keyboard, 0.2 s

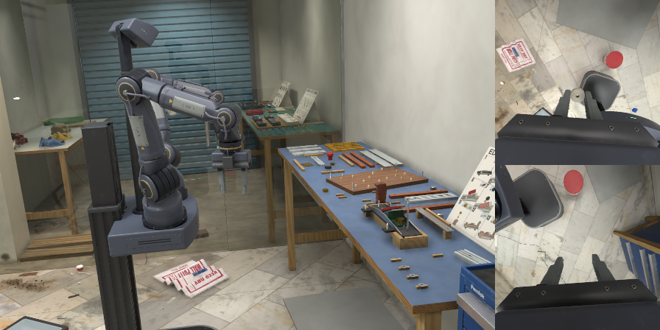R -66 411 1370, 1 100 -1, 97 -1 -23, 55. L -156 425 2158, 1 100 1, 35 0 -94, 26. Base. Camera 1499, -1 24 97, 100 6 0

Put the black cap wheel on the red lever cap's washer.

R> r1 w2 L> f1 w2 x26 B -3 61 0.1
